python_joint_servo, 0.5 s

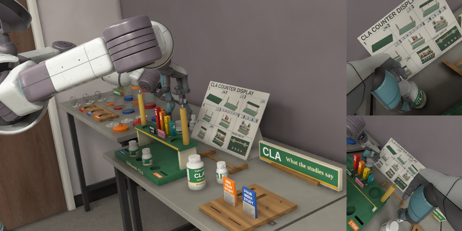R joints 148 60 -121 127 71 -57 59, 637 -194 332, 1 0 -100, 97 26 1, 15, tips 22 34 153, 23 83 155, 9 54 93. L joints 114 40 -109 94 55 -51 66, 835 142 124, 0 0 -100, -100 10 0, 56, tips 21 -19 154, 34 -96 155, 9 -96 154. Torso joints 481. Base. Camera -136 -1506 744, 47 83 -29, 85 -52 -10
right.servo_j([2.577, 1.044, -2.116, 2.218, 1.247, -0.989, 1.022])
right.gripper.move(0.015)
right.move_thumb(0.022, 0.034, 0.153)
right.move_index(0.023, 0.083, 0.155)
right.move_middle(0.009, 0.054, 0.093)
left.servo_j([1.993, 0.701, -1.902, 1.646, 0.954, -0.890, 1.152])
left.gripper.move(0.056)
left.move_thumb(0.021, -0.019, 0.154)
left.move_index(0.034, -0.096, 0.155)
left.move_middle(0.009, -0.096, 0.154)
torso.move(0.481)
base.move(0.000, 0.000, 0.000)

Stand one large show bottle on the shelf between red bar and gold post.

left.servo_j([1.990, 0.704, -1.901, 1.653, 0.942, -0.887, 1.162])
left.gripper.move(0.049)
left.move_thumb(0.022, -0.025, 0.154)
left.move_index(0.034, -0.092, 0.155)
left.move_middle(0.009, -0.092, 0.154)
